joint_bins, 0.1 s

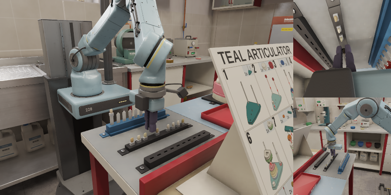R joints -15 49 -34 87 14 63 45, 638 -49 46, 0 0 -100, -100 0 0, 7. Torso joints 531. Base. Camera 997 -347 283, -75 58 -32, 61 79 1

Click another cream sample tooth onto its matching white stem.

127 123 126 129 124 132 127 2 128 128 128 128
